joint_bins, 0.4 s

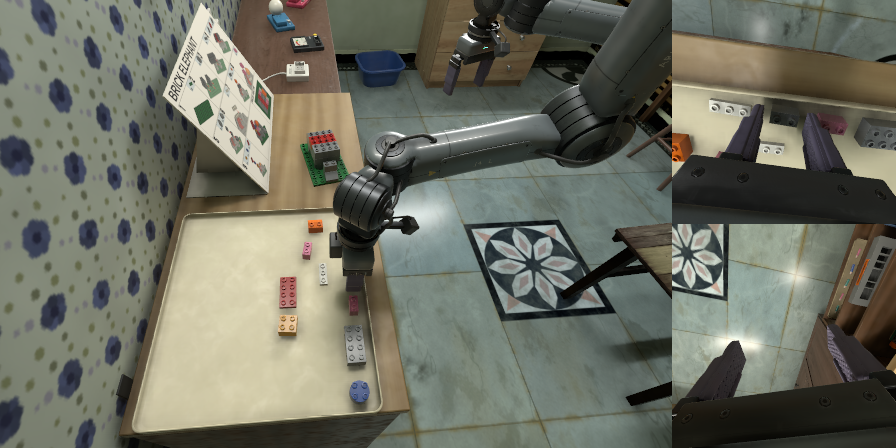R joints 15 -9 -31 78 7 -95 25, 463 7 127, 0 0 -100, 0 100 0, 94. L joints 3 -14 69 97 52 -81 -56, 133 518 35, 1 0 -100, -90 43 -1, 45. Torso joints 656. Base. Camera -139 708 609, 54 -29 -79, -45 -89 3

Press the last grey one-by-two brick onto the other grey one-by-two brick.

128 128 128 128 128 128 128 255 134 128 134 121 124 136 128 123 128 128 128 128
